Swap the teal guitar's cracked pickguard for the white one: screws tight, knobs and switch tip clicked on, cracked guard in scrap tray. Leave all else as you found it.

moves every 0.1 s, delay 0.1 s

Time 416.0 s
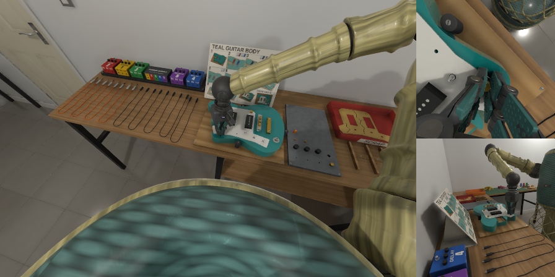C554 R516640366500600499401500485008e616521340 E507555

R500499500500551500500e492486497
R500499500500551500500
R500499500501550500500e490485497
R500499500500551499500
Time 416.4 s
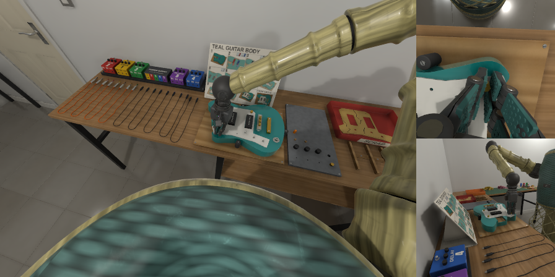C554 R516640366499600499418500557008e613516339 E507555

R500499500500552500500e487484497
R500499500500552499500
R500499500500552499500e484482497
R500499500500553499500
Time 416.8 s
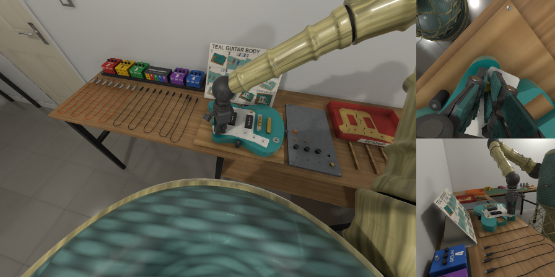C554 R516640366499600499484500599008e607509338 E507555

R500499500500553500500e480480495
R500499500500553499500
R500499500500553499500e476479494
R500499500500554499500
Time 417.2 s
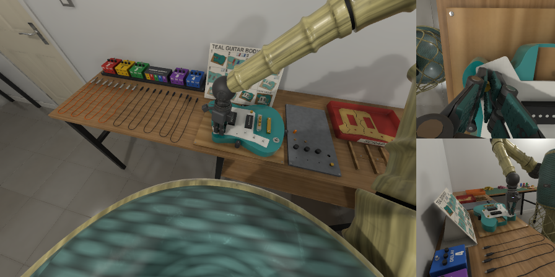C554 R516640366499600499560501580008e599500336 E507555

R500499500500555499500e470476492
R500499500500557499500
R500499500500558499500e461474489
R500499500500559499500
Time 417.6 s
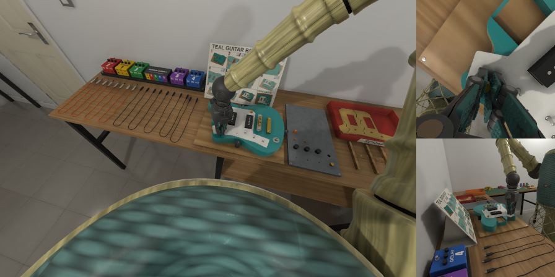C554 R516640366499600499600501509007e586490333 E507555

R500499500500559499500e456477487
R500499500500559499500
R500499500501559499500e455481486
R500499500501559499500
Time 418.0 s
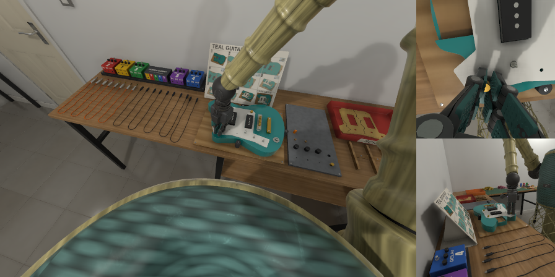C554 R516640366499600499569500428008e568481327 E507555

R500499500500556500500
R500499500500537500500
R500499500500514499500
hold
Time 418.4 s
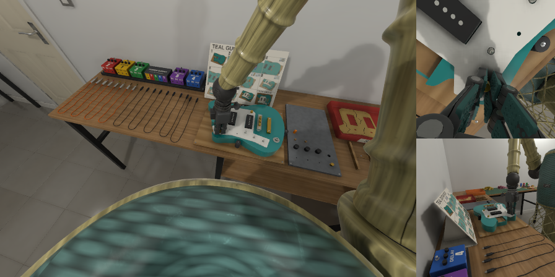C554 R516640366499600500511500401008e553476322 E507555

hold
R500499500500500500510
R500499500500500500509
hold
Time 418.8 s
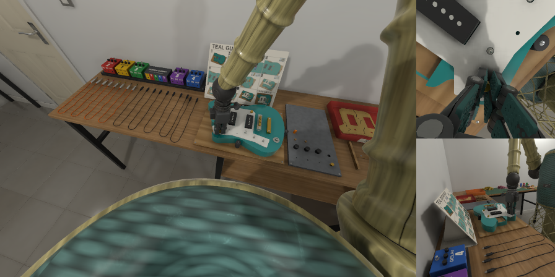C554 R516640366499600500510500401011e551476322 E507555

R500500500
R500497500
R500491500
R506483498500496500500
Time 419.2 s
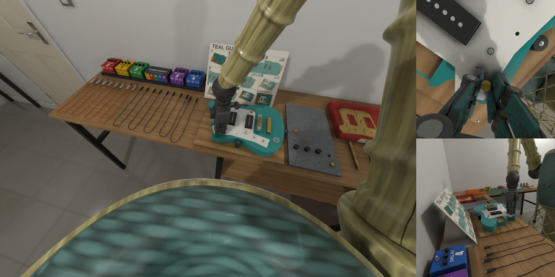C554 R516639366499600500510500401017e552475322 E507555

R518473494500488500500e535485482
R532471490500479500503e554485479
R547482486500470500500e565492482
R556493483500464500500e571500484
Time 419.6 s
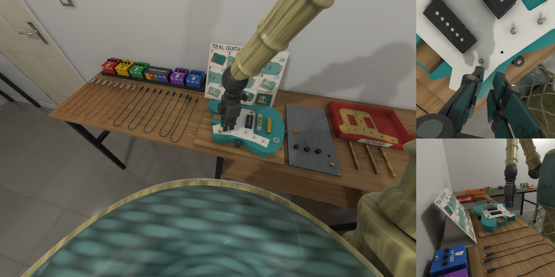C554 R526628363500600500534500406019e566470315 E507555

R558498482500461500500e575505483
R559499482500460500500e576510479
R560500481500460499500e577515473
R560501481499461499503
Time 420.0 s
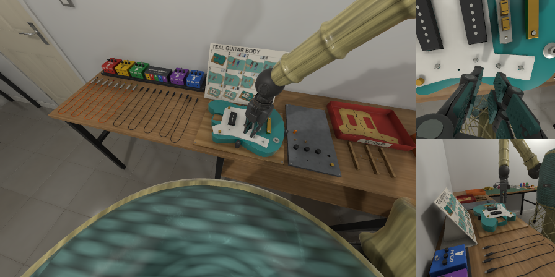C554 R552627355499600500581501441020e599471306 E507555

R559501482499462499500
R558500483500462499500e569523459
R557499483500462499500e567527453
R557500483500463499503e560530449
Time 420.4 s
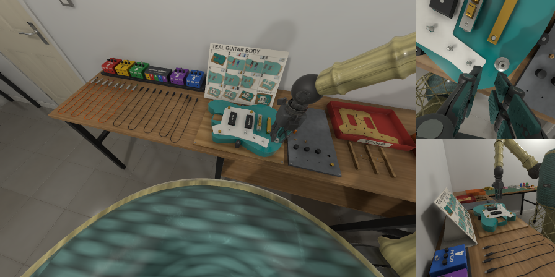C554 R578627347498600500600502496023e633481289 E507555

R557500482500462499500e555532444
R557500482500462499500e549534443
R557500483499463498500e543534442
R554500484499465498503e534534445
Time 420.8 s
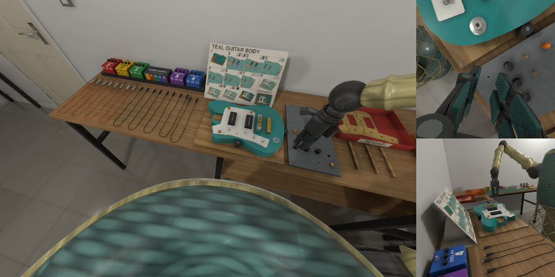C554 R603628339498600500586501552026e659496264 E507555

R537500489500475499500
R519499494500487499500
R511499497499492498500
R508499498499493498500
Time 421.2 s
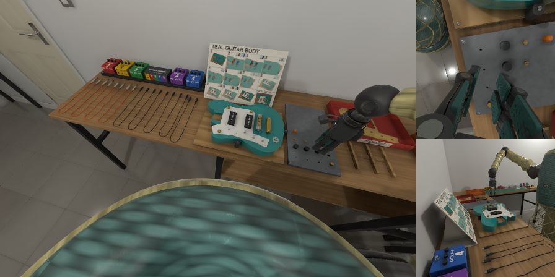C554 R617627335498600500565501576029e669508246 E507555

R508500497499493499500e494488498
R510500496500493500500e474461509
R511499497500494500500e463448514
R510498498500494499500e472463510
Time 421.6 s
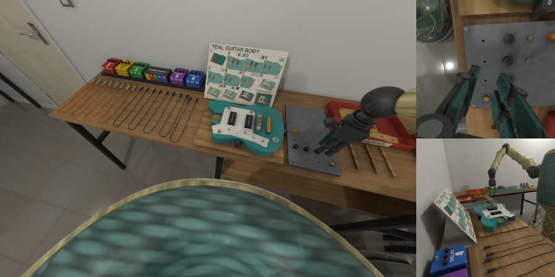C554 R621628334499600500556501583029e664500246 E507555

R509498497500493499500e483480504
R511499496500493500500e486484502
R513501496500493500500e486484504
R521507493500485500500e488487503
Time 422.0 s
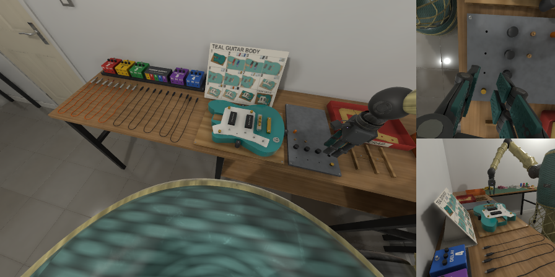C554 R627627332499600500547501588029e655488249 E507555

R532514490500476500500e493493502
R532523490500478500500e495496512
R524530493500485500500e493497528
R512532496500492500500e490498537
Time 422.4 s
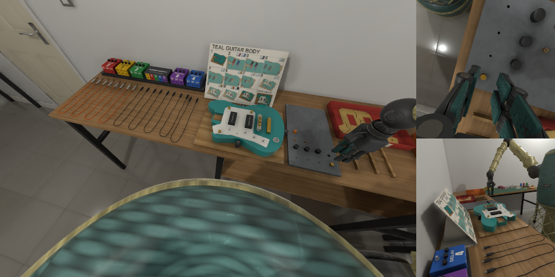C554 R639636329499600500519500598029e652485252 E507555

R504529499500497499500
R500518499
R500507499
hold
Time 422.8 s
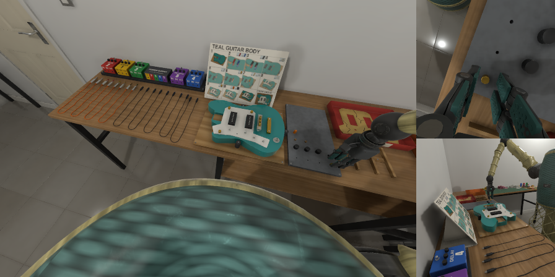C554 R642646328500600499514501599029e650486264 E507555

hold
R498499501500499500500
hold
hold
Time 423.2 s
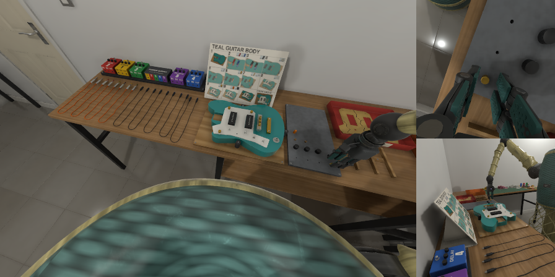C554 R642646328500600500514500599029e650486265 E507555

R500505499500500500497
R499510499
R498512500500501500494
R498510500
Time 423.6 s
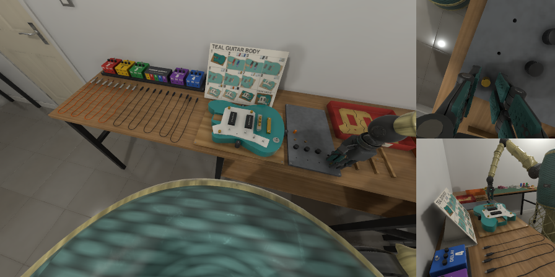C554 R642649328499600500514501599023e651487267 E507555

R499506499
R499502500500500500478
hold
hold
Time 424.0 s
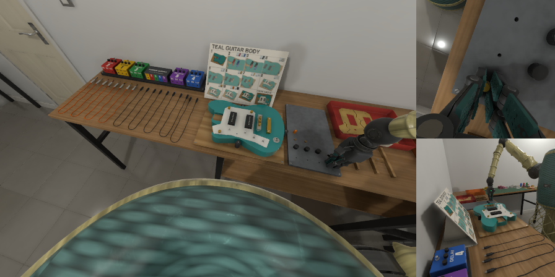C554 R642652328499600499514501599009e650488271 E507555

R499500500
R499499500
R499494500
R498485500500499500500
